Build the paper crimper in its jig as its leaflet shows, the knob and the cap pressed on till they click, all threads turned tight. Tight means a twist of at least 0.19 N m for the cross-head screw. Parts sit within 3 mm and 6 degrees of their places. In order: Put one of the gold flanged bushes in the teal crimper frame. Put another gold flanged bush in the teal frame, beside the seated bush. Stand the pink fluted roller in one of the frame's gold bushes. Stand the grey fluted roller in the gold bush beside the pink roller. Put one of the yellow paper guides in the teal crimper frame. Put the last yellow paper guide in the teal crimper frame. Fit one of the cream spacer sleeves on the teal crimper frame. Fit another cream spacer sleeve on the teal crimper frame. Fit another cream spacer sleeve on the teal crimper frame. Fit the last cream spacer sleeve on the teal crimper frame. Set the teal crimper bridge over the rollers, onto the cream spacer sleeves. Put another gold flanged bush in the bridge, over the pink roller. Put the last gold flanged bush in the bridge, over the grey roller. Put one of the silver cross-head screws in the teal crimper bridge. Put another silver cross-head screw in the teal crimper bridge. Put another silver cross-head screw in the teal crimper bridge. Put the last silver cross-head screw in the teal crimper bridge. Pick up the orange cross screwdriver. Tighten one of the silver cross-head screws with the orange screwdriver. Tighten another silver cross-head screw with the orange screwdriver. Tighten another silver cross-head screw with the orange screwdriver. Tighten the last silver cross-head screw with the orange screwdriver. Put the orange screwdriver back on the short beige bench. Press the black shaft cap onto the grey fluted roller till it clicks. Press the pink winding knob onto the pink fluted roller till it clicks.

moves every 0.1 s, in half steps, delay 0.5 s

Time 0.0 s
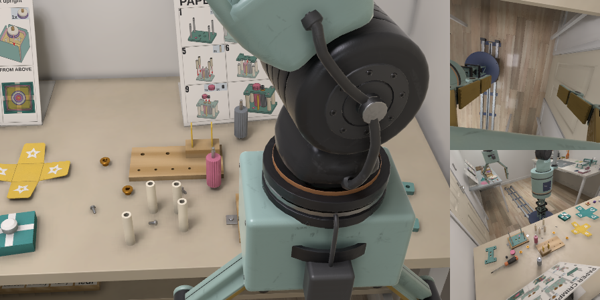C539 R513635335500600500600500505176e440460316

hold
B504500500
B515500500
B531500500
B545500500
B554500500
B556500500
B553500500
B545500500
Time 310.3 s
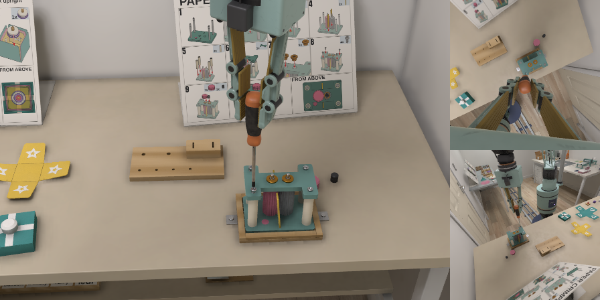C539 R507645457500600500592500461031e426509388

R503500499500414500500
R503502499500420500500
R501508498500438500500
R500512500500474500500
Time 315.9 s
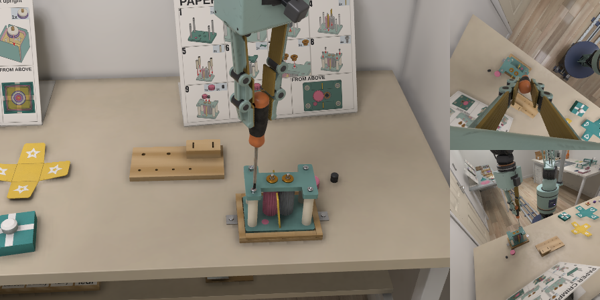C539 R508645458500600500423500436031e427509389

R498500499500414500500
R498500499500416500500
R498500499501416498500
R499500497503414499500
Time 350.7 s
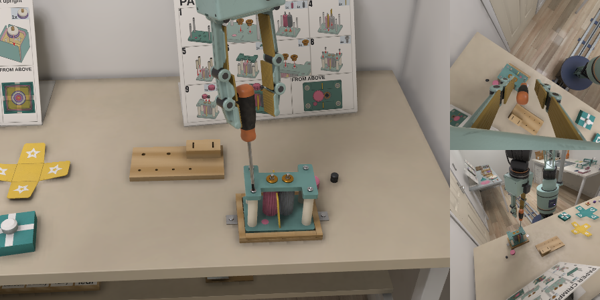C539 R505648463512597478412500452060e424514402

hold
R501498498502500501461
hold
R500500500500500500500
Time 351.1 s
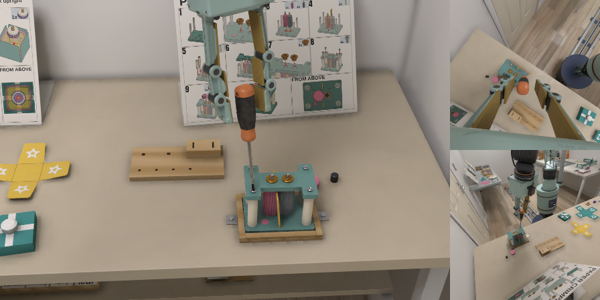C539 R502649467512597477412500452060e424515405

hold
hold
hold
hold
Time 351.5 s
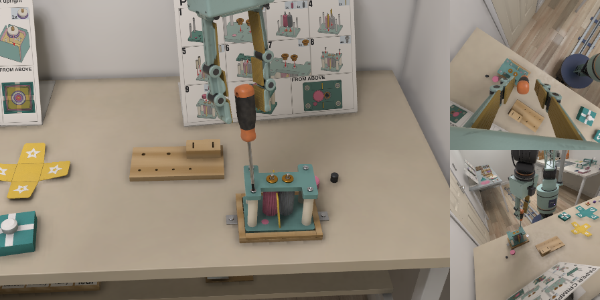C539 R502649467512597478412500452059e424515404

hold
hold
R500500500500500500490
hold
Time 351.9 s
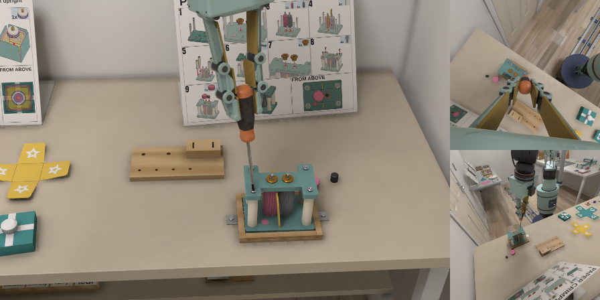C539 R502649467512597478412500452029e424515405

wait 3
R501500494503500502500
R505498487509500505500
R511498478514500508500
R515498474517500510500
R517498471517500510500
R517500471517500510500
R514502476515500509500
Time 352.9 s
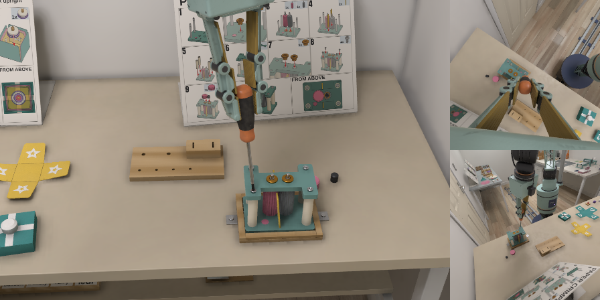C539 R502649466512597479412500452029e424514402

R510504480512500507500
R506504485507500504500
R505504491503500502500
hold
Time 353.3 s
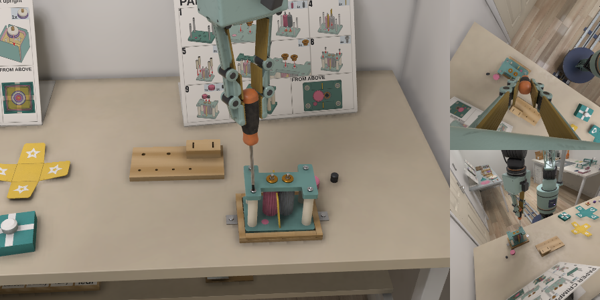C539 R505648461505600491413500451029e426511393

R501506498
hold
hold
R499506502500508500500
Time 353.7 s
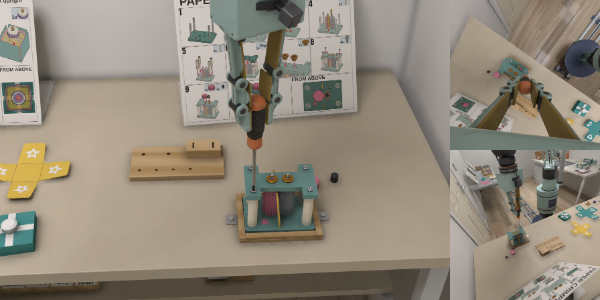C539 R507647458501600500413501451029e428509388

R501506503500516500500
R501506503500520500500
R501506503500520500500
R499506502500520500500
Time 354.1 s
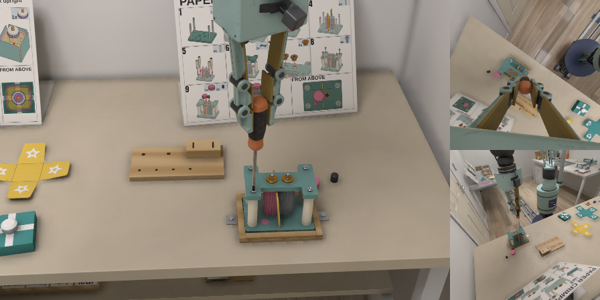C539 R508647457500600501413500452029e428509388

R499506502500520500500
R499506502500522500500
R500506500500524500500
R500506500500526500500
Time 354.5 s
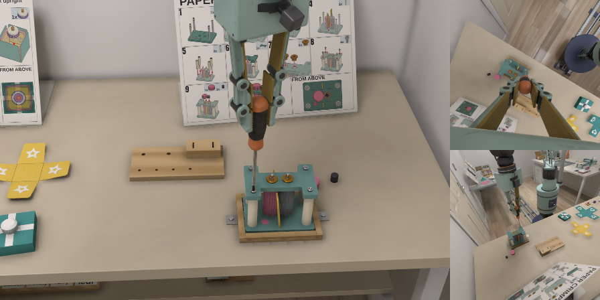C539 R508647457500600500408500461029e428510389

R500506500500528500500
R499506502500528500500
R499506502500526500500
R499506502500518500500
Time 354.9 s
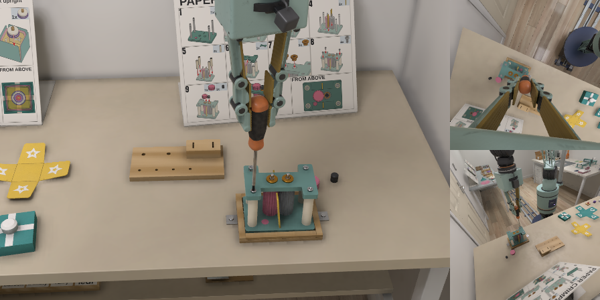C539 R508647458500600500404500471029e428510389

hold
hold
R500506500500494500500
R500504500500484500500
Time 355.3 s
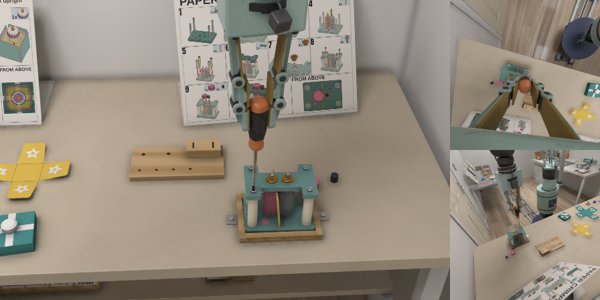C539 R508647457500600500401500485031e428510389

R500502500500486500500
R499500502500492500500
R497494501
R497486501
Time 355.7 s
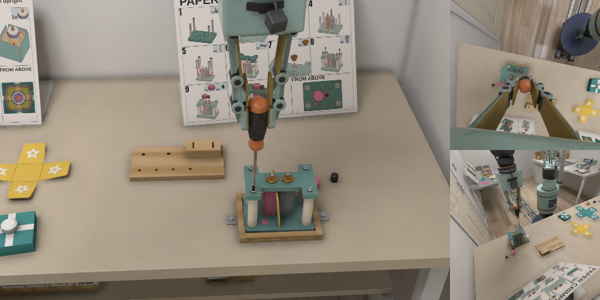C539 R508647457501600500401501488031e428510389

R500478500
R502476501499494502500
R501482503499470502500
R499488506500444500500
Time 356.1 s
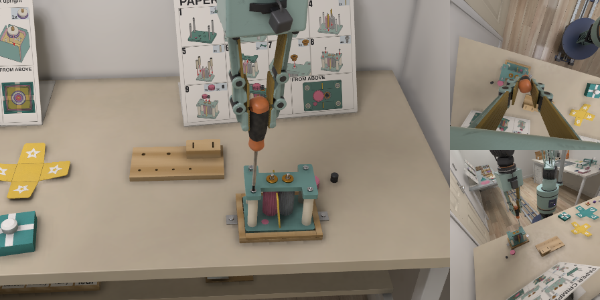C539 R508647457500600500402500480031e428510389

R500494507500426500500
R500496507500422500500
R502500508500420500500
R499500509500420500500
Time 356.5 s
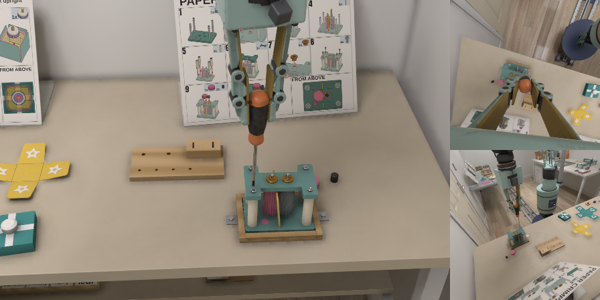C539 R508643458500600500403500477031e427509388

R499500509500418500500
R499500509500418500500
R500498507502418501500
R500498507500420500500
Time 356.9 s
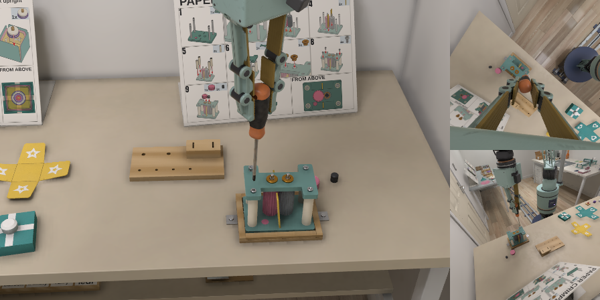C539 R508642459500600500427500431031e427509388

R500500507500420500500
R499500509500418500500
R500500507500418500500
R499500509500418500500
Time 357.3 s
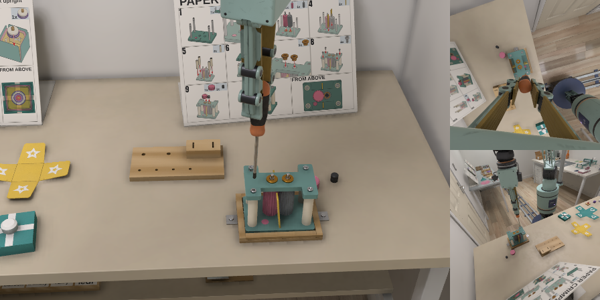C539 R508642461500600500478500402031e427510389

R499500509500420500500
R499500509500418500500
R500500507500418500500
R500500507500418500500
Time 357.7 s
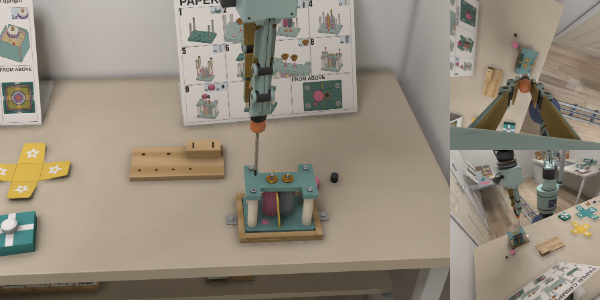C539 R508642462500600500536500407031e427510390

R500500507500418500500
R499500509500418500500
R499500509500418500500
R499500509500418500500
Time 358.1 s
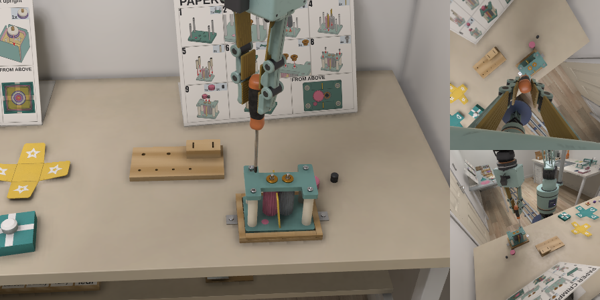C539 R508642464500600500582500442031e428511391

R500500507502418501500
R500500507502420501500
R500500507503420499500
R499498509501418498500
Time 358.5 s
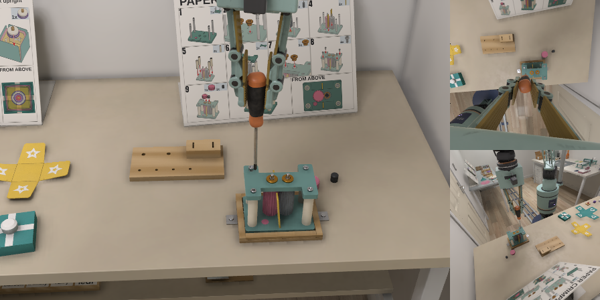C539 R508642466500600500600500498031e428511393

R500498507501418498500
R500500507500418500500
R500500507500418500500
R501498510500418500500
